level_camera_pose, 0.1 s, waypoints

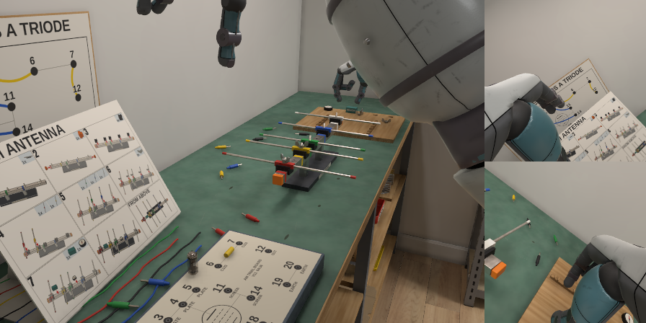R 383 361 1546, -2 100 1, -94 -2 35, 26, tips 21 26 153, 22 90 154, 9 54 92. L -71 45 607, -34 91 25, 72 42 -54, 119, tips 21 14 152, 30 -130 154, 6 -130 154. Base. Camera 498, 0 37 93, 100 0 0
R596590637498600501406498535026t500500500i500500500m500500500 L482511402466591525572542446119t500500500i500500500m500500500 B500500500

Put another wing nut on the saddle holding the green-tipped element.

R601590649497600502410497543026i499501501 L482511402466591525573542446119
